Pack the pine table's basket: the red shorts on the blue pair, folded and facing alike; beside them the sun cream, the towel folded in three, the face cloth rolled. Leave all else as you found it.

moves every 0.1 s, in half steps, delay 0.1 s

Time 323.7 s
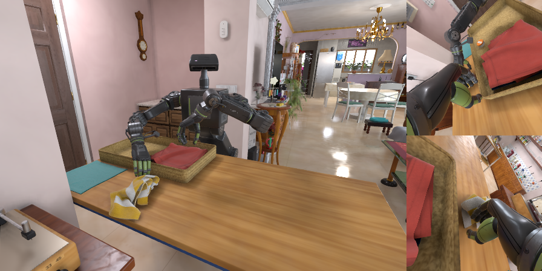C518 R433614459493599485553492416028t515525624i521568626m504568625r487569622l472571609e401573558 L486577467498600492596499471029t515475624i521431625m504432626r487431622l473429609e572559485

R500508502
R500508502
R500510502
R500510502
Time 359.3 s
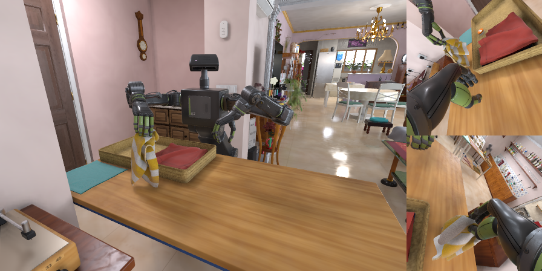C518 R443562454497598479553484417002t516535624i528551626m504553625r487547621l473549609e403541551 L526574462499600491599500487029t515475624i521431625m504432626r487431622l473429609e603556501

hold
R500498502498500500500
hold
hold
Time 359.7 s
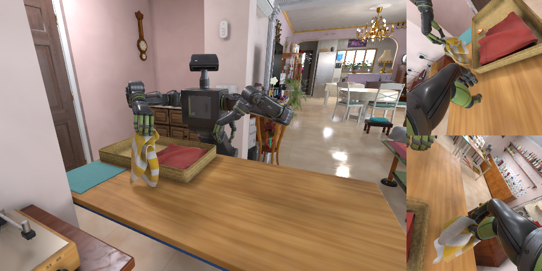C518 R443562454497598479553483417002t516535624i528551626m504553625r487547621l473549609e403541551 L526574462499600491599500487029t515475624i521431625m504432626r487431622l473429609e603556501

hold
hold
L500494500
hold
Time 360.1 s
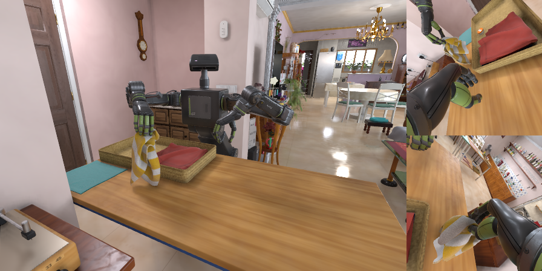C518 R443562454497598479553483417002t516535624i528551626m504553625r487547621l473549609e403541551 L526574462499600491599500487029t515475624i521431625m504432626r487431622l473429609e603556501

hold
hold
hold
hold
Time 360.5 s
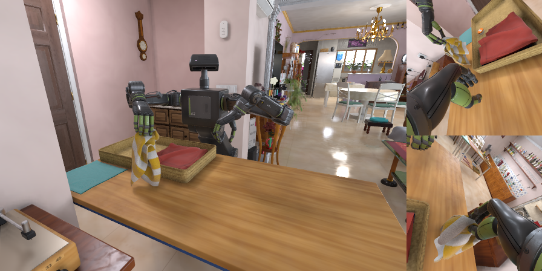C518 R443562454497598479553483417002t516535624i528551626m504553625r487547621l473549609e403541551 L526573461499600491599500487029t515475624i521431625m504432626r487431622l473429609e603556501

hold
hold
hold
hold
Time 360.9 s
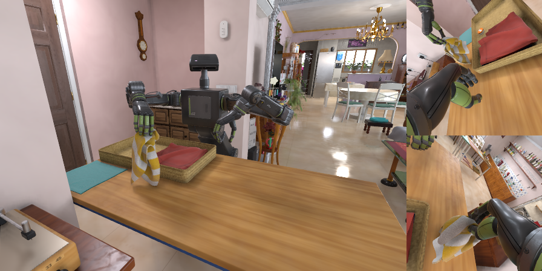C518 R443562454497598479553483417002t516535624i528551626m504553625r487547621l473549609e403541551 L526573461499600491599500487029t515475624i521431625m504432626r487431622l473429609e603556501

hold
hold
hold
hold
